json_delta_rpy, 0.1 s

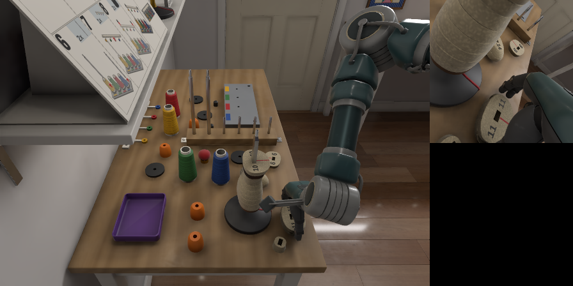R 357 -290 26, -6 -2 -100, 19 -98 1, 88, tips 16 -5 124, 24 98 125, 6 98 125, -10 41 62, -21 39 56. Base. Camera 475 139 591, 13 -76 -63, -99 -16 -1

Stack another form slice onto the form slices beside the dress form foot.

{"arm": {"ring": {"ring_x": 0.1, "ring_y": 0.5, "ring_z": 1.9}}}
